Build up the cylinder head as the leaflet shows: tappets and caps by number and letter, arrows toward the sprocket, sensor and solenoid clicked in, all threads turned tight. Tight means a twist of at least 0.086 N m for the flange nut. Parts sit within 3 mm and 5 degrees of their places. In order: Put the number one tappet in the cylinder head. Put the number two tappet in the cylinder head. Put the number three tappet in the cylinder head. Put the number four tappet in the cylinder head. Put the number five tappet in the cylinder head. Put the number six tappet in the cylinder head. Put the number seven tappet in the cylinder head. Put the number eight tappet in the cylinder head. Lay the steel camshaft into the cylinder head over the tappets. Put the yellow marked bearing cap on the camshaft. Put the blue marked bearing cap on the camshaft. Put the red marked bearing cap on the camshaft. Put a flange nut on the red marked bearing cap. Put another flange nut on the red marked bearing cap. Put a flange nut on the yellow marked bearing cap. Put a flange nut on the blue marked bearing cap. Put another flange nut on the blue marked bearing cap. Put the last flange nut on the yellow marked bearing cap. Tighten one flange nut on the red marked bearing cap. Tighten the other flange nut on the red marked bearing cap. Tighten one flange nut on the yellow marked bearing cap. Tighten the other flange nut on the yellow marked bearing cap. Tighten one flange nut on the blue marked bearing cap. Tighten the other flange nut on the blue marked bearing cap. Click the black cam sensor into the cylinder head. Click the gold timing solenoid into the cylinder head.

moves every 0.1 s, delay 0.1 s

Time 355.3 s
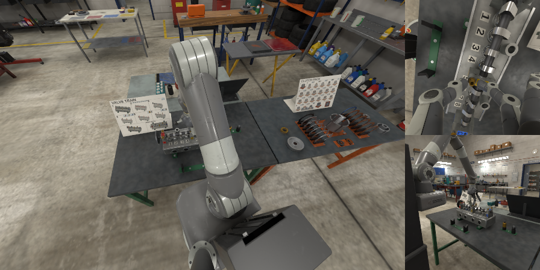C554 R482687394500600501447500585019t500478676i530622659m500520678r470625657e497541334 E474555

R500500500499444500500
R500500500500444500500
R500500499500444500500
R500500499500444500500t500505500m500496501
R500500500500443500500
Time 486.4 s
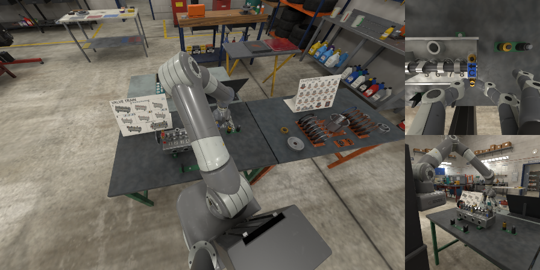C554 R531687404500600500600500503008t500483675i530594676m500514677r470594676e484555343 E474555

R500500499500557500500
R500500499500556500500
R500500499500556500500e473528501
R500500500500553500500t500506498m500493497
R500500500500534500500t500502499m500498499
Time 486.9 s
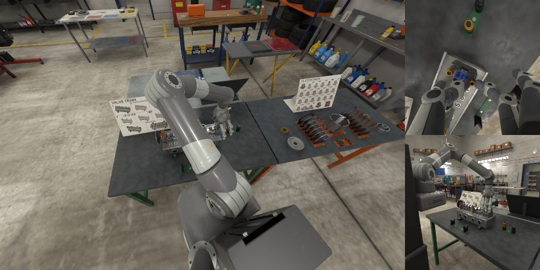C554 R531687403500600500548501412008t500483675i530594676m500514677r470594676e470568344 E474555

R500499499500513500500t500499500m500501500
Rt500497500m500502500
Rt500497500m500503500
hold
Rt500498500i500502499r500502499
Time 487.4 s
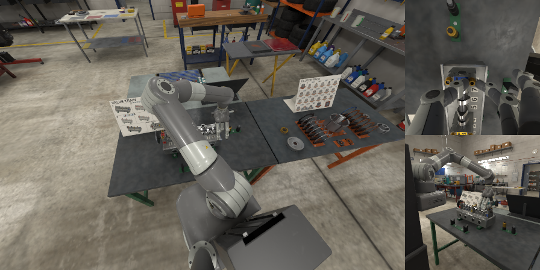C554 R531687403500600501518501402013t500480676i530594676m500516677r470594676e466573344 E474555

R500500500500496500500i500512494m500501500r500513494
R500500500500476500500i500520489m500502500r500520489
R501500500500454500500t500499500
R501499501500444500500i500517488r500516489
R500498501500443500500i500511492r500512491
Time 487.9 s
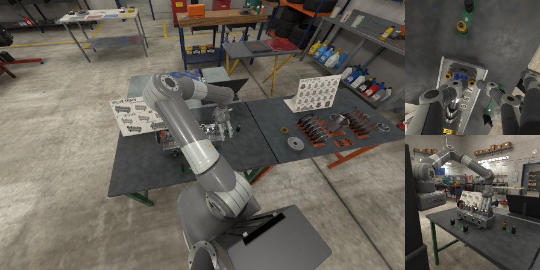C554 R531687403500600500552500415018t500479676i530611667m500519678r470611667e471567344 E474555

R500499501500443500500i500509493r500509493
R500499500500443500500i500505496r500505496
R500499500500443500500
R500500500500443500500r500501499e524484498
R500500500500443500500i500501499
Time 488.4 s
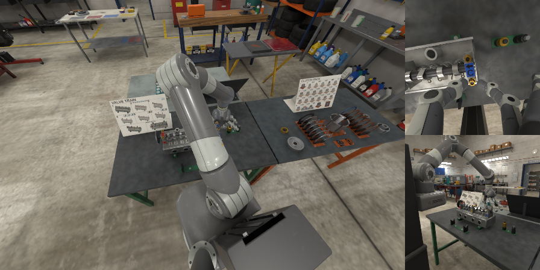C554 R531687404500600500600500510019t500478676i530623658m500520678r470624657e486554343 E474555

R500500500500443500500i500501499
R500499500500443500500r500502498
R500499500500444500500r500503497
R499500500500444500500
R499500500500443500500
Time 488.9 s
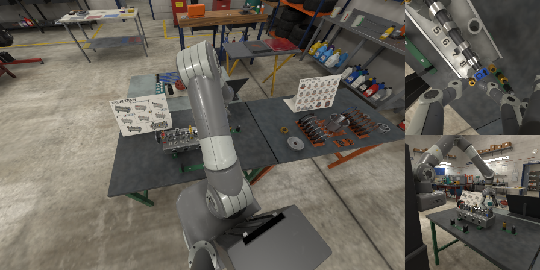C554 R531687404500600500535500594019t500478676i530624657m500520678r470622659e500546342 E474555

R500500500500443500500r500504496
R500499500500443500500e521494499
R500500500500444500500
R499500499500444500500
R500500499500443500500
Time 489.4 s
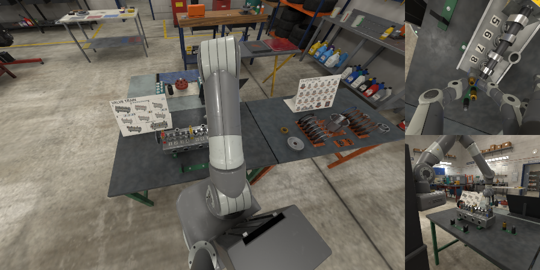C554 R531687404500600500432500573019t500478676i530625657m500520678r470622659e514543342 E474555

R501500500500443500500t500504500m500497500r500503497
R500500500500444500500t500505500m500496500
R500500500500444500500
R500500499500443500500t500505500m500496500r500503497e517500499
R500501499500447500500t500499500m500496500
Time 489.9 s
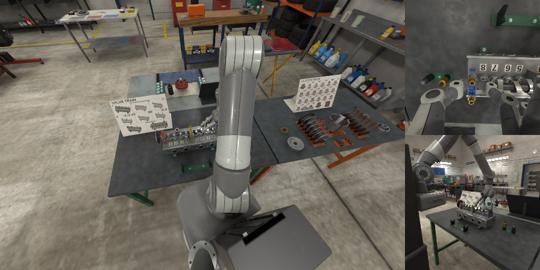C554 R531687404500600500404500472012t500481676i530625657m500517678r470622660e526541341 E474555

R499501500500466500500t500502499i500499501m500498499r500503497
R500501500500491500500t500505498i500496504m500494498r500501499
R500501500500522500500t500508497i500493506m500491496r500496503
R499500500500547500500i500493506r500493505
R499500500500557500500t500508497i500492506m500490496r500493506
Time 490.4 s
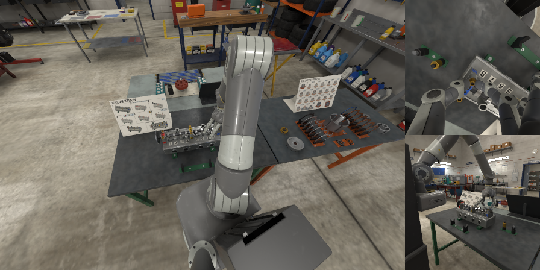C554 R531687403500600500422500438009t500483676i530622660m500515677r470619662e529542341 E474555

R500500500500559500500i500492506r500496503
R500500501500558500500i500492506m500491497r500498501
R500500501500557500500i500492505e476503502
R500500500500558500500i500492505r500497502
R500500501500558500500i500492505r500495503
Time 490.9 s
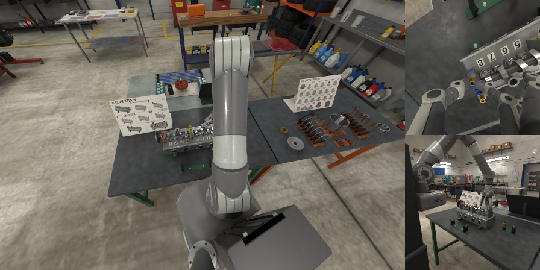C554 R531687404500600500410500543008t500483675i530610668m500514677r470609670e517542342 E474555

R500500501500557500500i500492505
R500500500500557500500
R501500500500558500500
R501500500500558500500r500497501e473509502
R501500500500557500500
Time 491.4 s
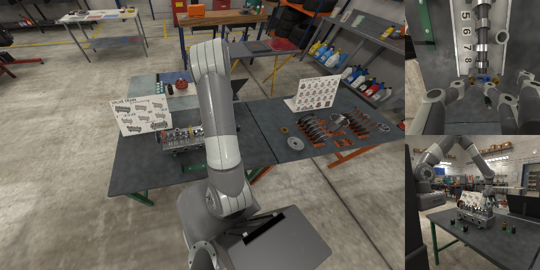C554 R531687404500600500501500600008t500483675i530600675m500514677r470604672e505545342 E474555

R501500500500557500500r500497501
R501500500500558500500r500496502
R501501500500558500500r500495502
R500501499500557499500
R500500499500557499500r500496501e469519501
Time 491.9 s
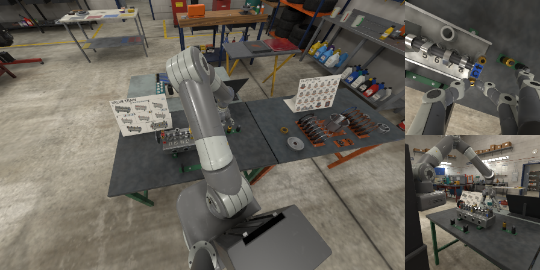C554 R531687404499600500590501543007t500483675i530599675m500514677r470598675e491551343 E474555

R501500499500558500500
R500501499500554500500
R500501500500537500500
R500501500500520500500t500506498m500493497
R500501500500508500500t500502499m500497499
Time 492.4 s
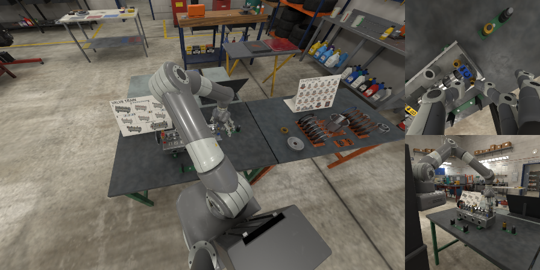C554 R531687404500600500585500448007t500484675i530599675m500514677r470594676e477561344 E474555

Rt500499500m500501500
Rt500497500m500502500
Rt500496500m500503500
Rm500503500
Ri500502499r500502499
Rt500498500i500511493m500502500r500513494
Ri500518488m500502500r500520489
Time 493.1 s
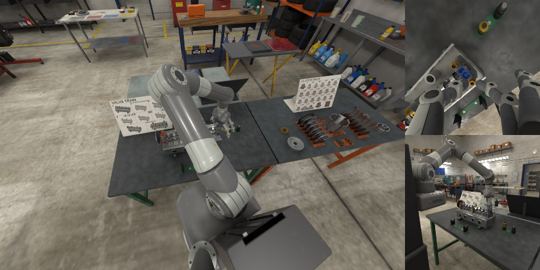C554 R531687404500600500582500442015t500479675i530600674m500518678r470595675e476562344 E474555

Ri500518487
Ri500514489r500515489
Ri500509493r500512491
Ri500506495
R500499500500496500500t500499500m500501500r500506496
